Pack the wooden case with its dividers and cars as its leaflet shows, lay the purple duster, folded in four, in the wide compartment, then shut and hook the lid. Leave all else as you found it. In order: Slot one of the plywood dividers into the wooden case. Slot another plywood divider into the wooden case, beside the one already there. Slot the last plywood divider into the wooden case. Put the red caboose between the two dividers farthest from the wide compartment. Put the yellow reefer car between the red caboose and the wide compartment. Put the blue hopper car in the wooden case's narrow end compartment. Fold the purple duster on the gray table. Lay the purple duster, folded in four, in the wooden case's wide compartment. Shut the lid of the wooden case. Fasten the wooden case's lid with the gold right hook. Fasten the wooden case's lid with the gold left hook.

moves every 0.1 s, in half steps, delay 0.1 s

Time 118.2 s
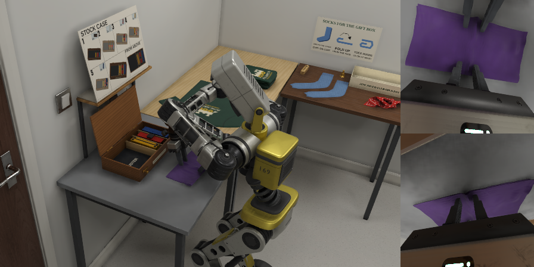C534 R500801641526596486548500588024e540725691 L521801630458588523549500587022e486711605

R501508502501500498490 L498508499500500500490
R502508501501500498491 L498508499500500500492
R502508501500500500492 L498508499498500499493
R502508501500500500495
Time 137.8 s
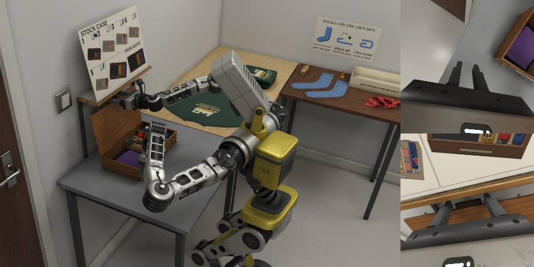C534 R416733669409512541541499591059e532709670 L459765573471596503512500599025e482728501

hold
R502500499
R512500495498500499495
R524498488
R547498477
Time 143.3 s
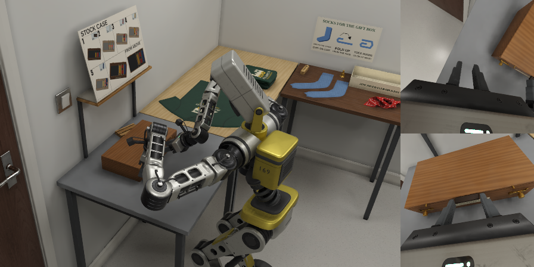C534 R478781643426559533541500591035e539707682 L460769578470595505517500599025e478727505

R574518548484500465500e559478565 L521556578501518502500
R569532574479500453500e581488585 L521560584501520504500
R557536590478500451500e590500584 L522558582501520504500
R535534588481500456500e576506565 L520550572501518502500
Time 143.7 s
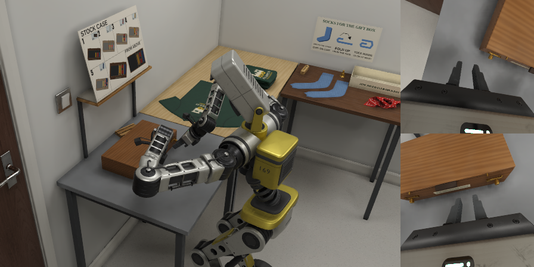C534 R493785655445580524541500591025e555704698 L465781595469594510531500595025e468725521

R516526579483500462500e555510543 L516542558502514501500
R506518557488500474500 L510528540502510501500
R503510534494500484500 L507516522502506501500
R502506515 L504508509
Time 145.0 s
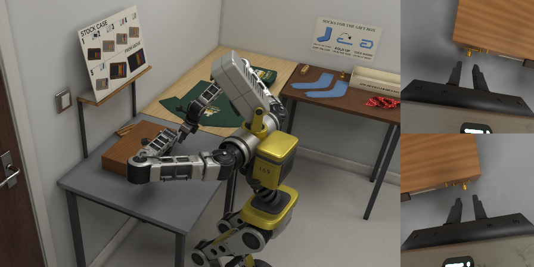C534 R494792672468594514541500591025e561708705 L466792608469594514541500591025e464728532

R477514508 L479514511501500502500
R481512508 L483512508
L489506503
R498502501
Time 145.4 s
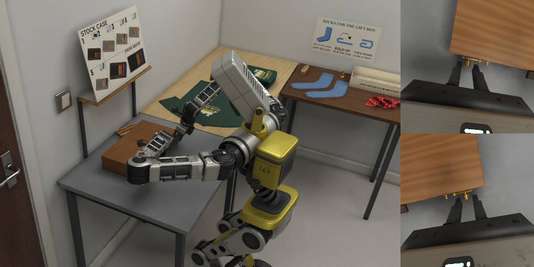C534 R490795674469594514541500591025e559710704 L462795610468594514541500591025e463730533

R500500500
L500500500
R500500500500500500496 L499500502500500500496
hold
R500500500500500500496 L500500500500500500496
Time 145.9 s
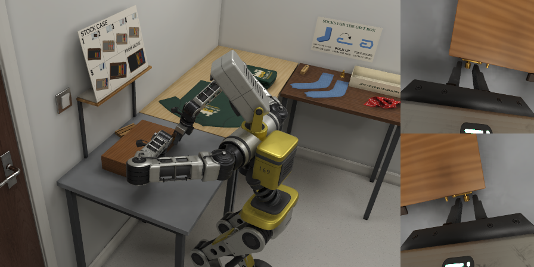C534 R490795674469594514541500591021e559711704 L461795611468594514541500591021e463730534

hold
R500500500500500500496 L500500500500500500496
hold
R500500500500500500496 L500500500500500500496
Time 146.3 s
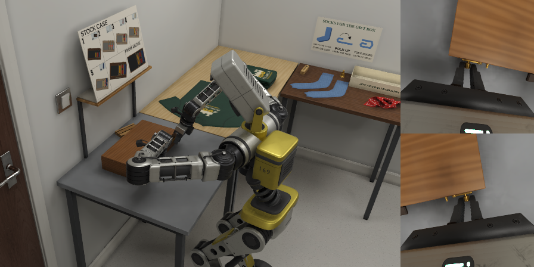C534 R490795674469594514541500591014e559711704 L461795611468594514541500591014e463730533

hold
R500500500500500500497 L502500501500500500497
hold
R500498500500500500497 L502498501500500500497
R500492500500500500497 L502494501500500500497
R500486500500500500505 L501486502501500498505e501486504
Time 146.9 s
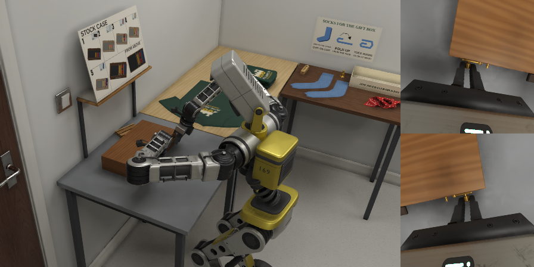C534 R490795674469594514541500591013e560710704 L461795610468594514541500591013e463730533

R499478498 L503480503
R498478493 L505478505
R497480487 L506480510
R495478480 L509480515
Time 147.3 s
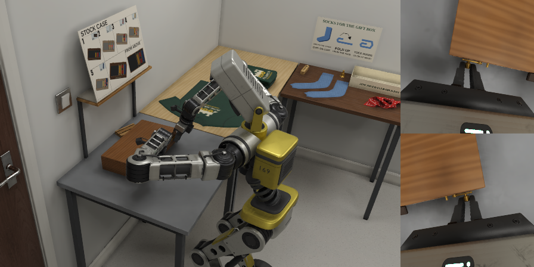C534 R490791675470594515541499591013e560709704 L461791611469594513540501592013e463727534

R493480473 L511482521
R488484466 L515484529
R486486459e486490484 L518488534
R485488455493494504505 L519488538508506500505
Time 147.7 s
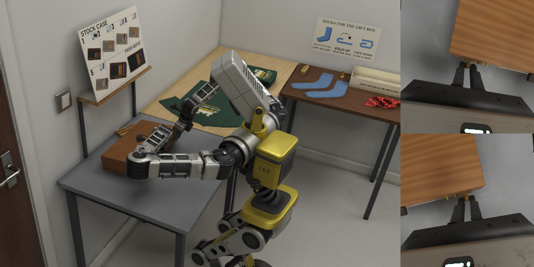C534 R489789674472594518544496590015e558707702 L461789611468594509538504592015e463726537

R486490453492492506505 L519490538511508499505
R487490455490490508505 L519490536513508497505
R487492455488490507505 L518492534513508497505
R488492458488492505505 L519492532511508497505
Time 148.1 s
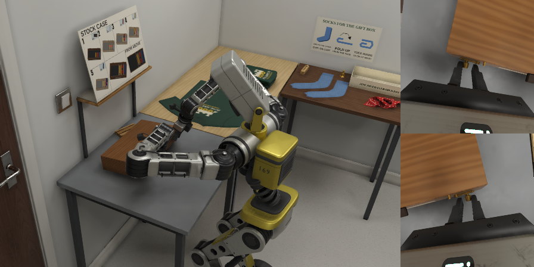C534 R489789674472594519544495590022e557706701 L462789612467594508537505593023e462726539

R488492460490492506505 L517492531511508497505
L517492529511508497505
R489492462490492506505 L515492529511508497505
L516492527511508497505
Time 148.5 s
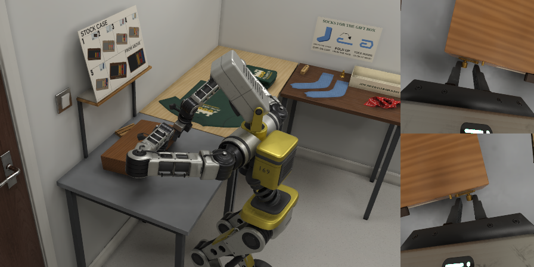C534 R489789673472594519544495590027e557706701 L462789613467594509538505593028e462726539

R491492464490492506505 L516492527511508499505
L514492526509508498505
R490492466490492506505 L514494524509506498505
L514494524509506498505
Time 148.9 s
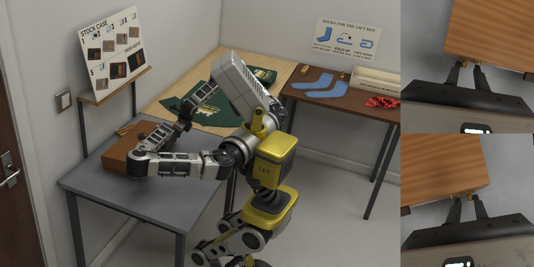C534 R489789673471594518543496590030e557706701 L462789613467594509538504592031e462726539

R492492467493494504505
L513492522509506498505
R492492469493494504505
L513494522509506498505
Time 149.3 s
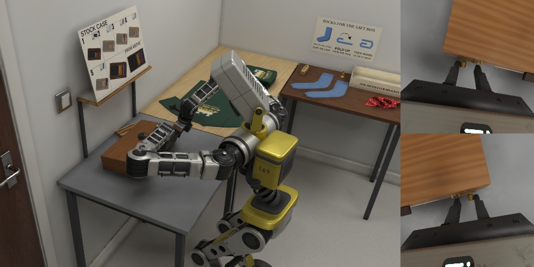C534 R489789672471594518544496590032e557706701 L462789613467594510538504592033e462726539

R491494471493494504505
L513494522509506498505
R491492471493494504505
L513492522507506498505
R491492471493494504505
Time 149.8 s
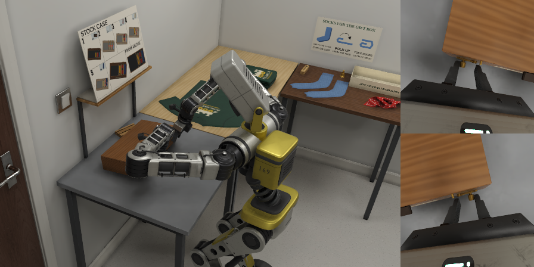C534 R488789672471594518544496590034e557706701 L462789613467594510538504592036e462726539

L513494520509506498505
R493494471493494504505
L511494520507506498505
hold
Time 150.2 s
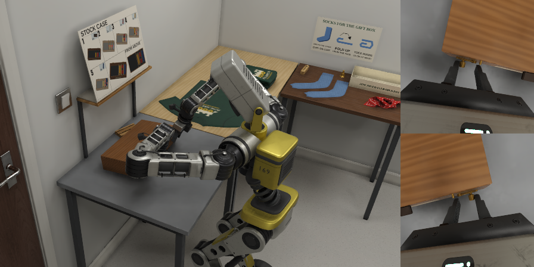C534 R488789672471594517544497590035e557706701 L462789614467594511539503592037e462726539

hold
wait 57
R493498473 L511496520
R493502473 L511500520
R493504473 L511504520
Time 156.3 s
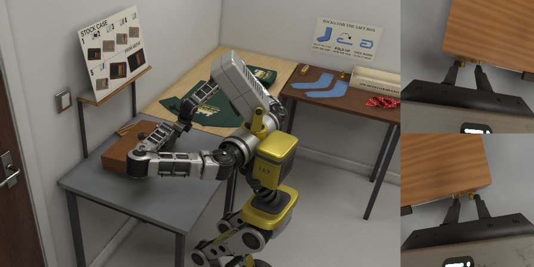C534 R489789672471594517544497590035e557707701 L463789613468594510539503592037e462726539

R491506473 L509504521
R490508475 L509504521
R488508474 L509504521509506498505
R488508476 L509504521
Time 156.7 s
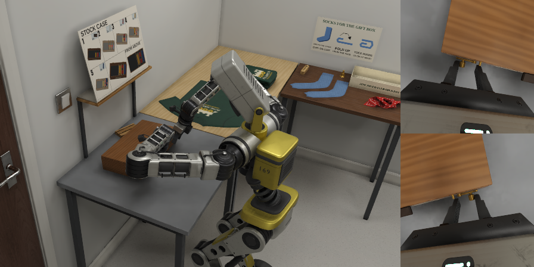C534 R489791672472594517544497590035e556708701 L463791613468594510539503592037e462727539

R488506476 L509502521
R488504476 L508500523
R488502476 L508500523
R488502476
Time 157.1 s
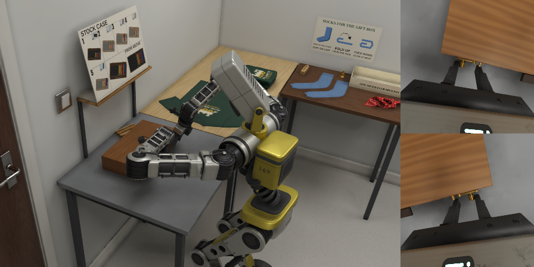C534 R489794672472594517544497590035e556709701 L463793613468594510539503592038e462728539

R488500476 L509498521
R488500476
L509496521
R488498476
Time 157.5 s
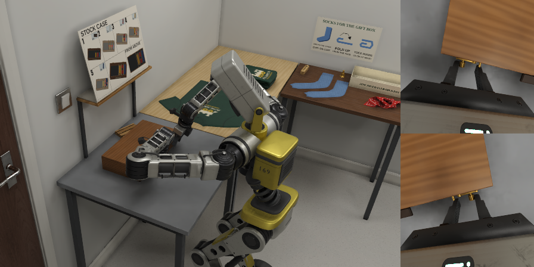C534 R489794672472594517544497590035e555709701 L463794613468594511539503592037e462729539

L507494520
R490496483 L505494514
R494496490 L501494504
R498496499 L500494494506504500500
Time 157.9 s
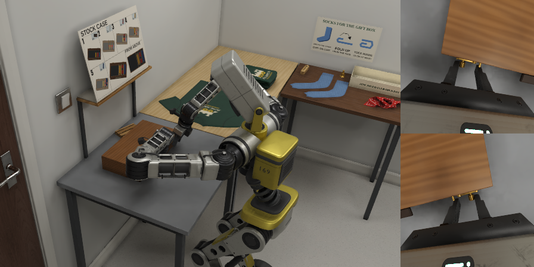C534 R489794672471594516543498590033e556710702 L463794613468594512539502592035e462729537

R502496509497496503505 L500492484504502501505e507494475
R503498511 L514482479500500500505e506488479
R506504510 L526470488499500498506e503486495
L516448510497500495500e499474510
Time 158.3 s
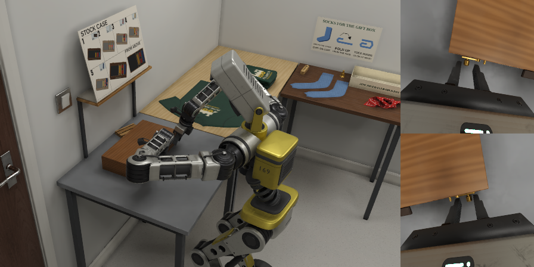C534 R490794673469594514541500591029e559710704 L465791610469594514541500591025e463727533

R501502502 L500434531498500493500e498466531
L486442552496500493500
R499500502 L478460569496500493500
L471482579496500493500
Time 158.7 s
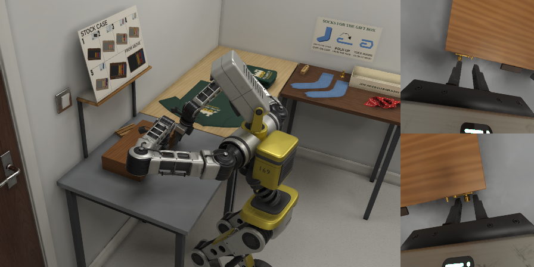C534 R490794674469594514541500591027e559710704 L464778618473596512541500591025e462720544

L468500583498500493500
L466506582498500493500
L466506582497500495500
L470506573499500496500e508502572
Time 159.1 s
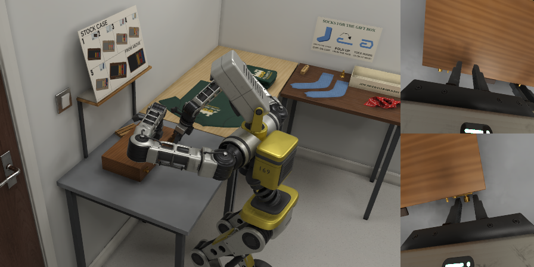C534 R490794674469594514541500591027e559710704 L456778639479597509541500591025e462721562

L476506560499500496500
L482508539
L490512522
L495516511
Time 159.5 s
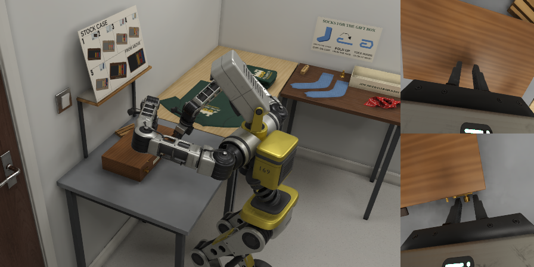C534 R490795674469594514541500591027e559710704 L452779648481598508541500591025e464723572

L499520504
L498518501500500500500
L498514499
L500510500
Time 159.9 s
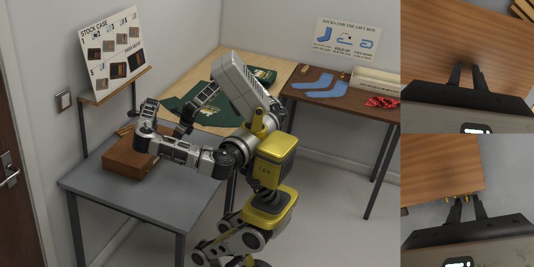C534 R490794674469594514541500591027e559710704 L452783649481598508541500591025e464724572

hold
hold
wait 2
R500500500500500500496 L500512500
L500514500
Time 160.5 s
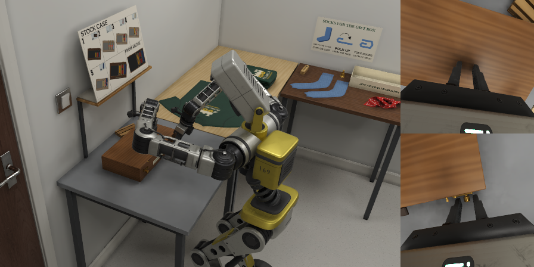C534 R490794674469594514541500591023e559710704 L452783649481598508541500591025e464724572

R499500502500500500496
hold
R498496501500500500496
R498490499
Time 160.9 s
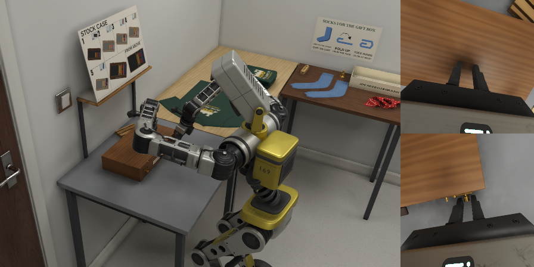C534 R490794674469594514541500591015e559710704 L452783649481598508541500591025e464725572

R499486498500500500496
R499486498
R496482493500500500496
R494484490e498486493
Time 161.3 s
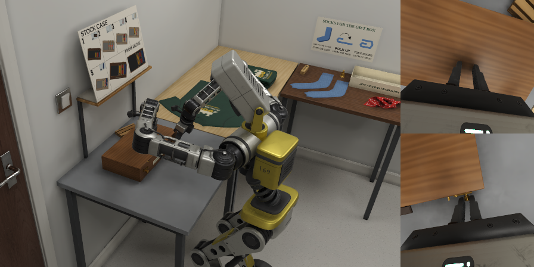C534 R490790673469594515541500591008e560708704 L452783649481598508541500591025e464725572

R494490490500498500497e496488493
R494490490
R493492488
R493494488
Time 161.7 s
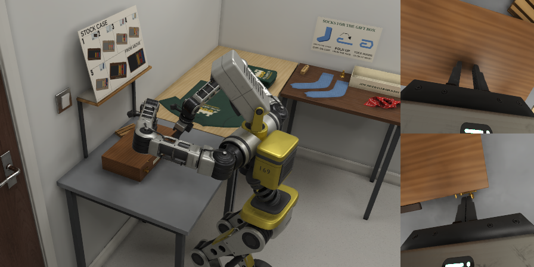C534 R489788671469594514541500591000e558707702 L452783649481598508541500591025e464724572

R492496490
R494498492
R495500495
hold
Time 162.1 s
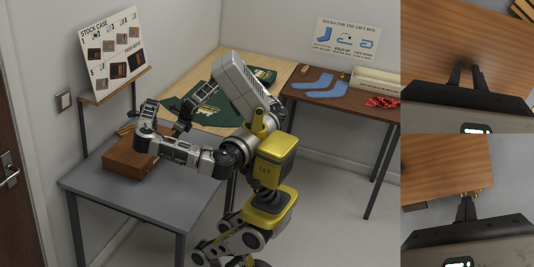C534 R488788669469594514541499591000e557706701 L452783649481598508541500591025e464724572

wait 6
R498502501
hold
hold
hold
R502502507497500495526 L501518498
R507502512494500490500 L500520500
